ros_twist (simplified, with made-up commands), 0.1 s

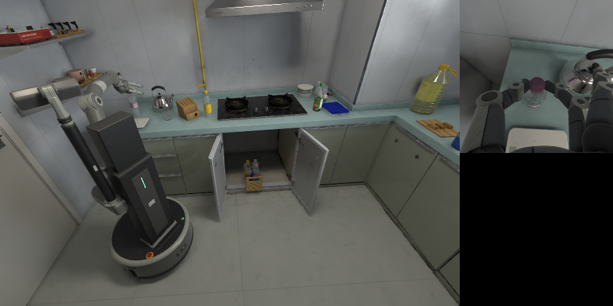R 597 -578 1032, 42 -64 -64, -82 -58 3, 23, tips 0 -23 175, 30 110 169, 0 23 177, -30 110 169. Base. Camera -1088 468 1605, 45 -68 -59, -86 -51 -6

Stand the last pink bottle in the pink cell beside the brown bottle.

twist: {linear: {x: -0.041, y: 0.016, z: 0.075}, angular: {x: -0.04, y: 0.02, z: 0.06}}
gripper: {position: 0.008}
thumb: {thumb_x: 0.000, thumb_y: 0.000, thumb_z: 0.000}
index: {index_x: 0.000, index_y: -0.015, index_z: 0.007}
middle: {middle_x: 0.000, middle_y: 0.000, middle_z: 0.000}
ring: {ring_x: 0.000, ring_y: -0.014, ring_z: 0.004}
cmd_vel: {linear: {x: 0.000, y: 0.000}, angular: {z: 0.00}}
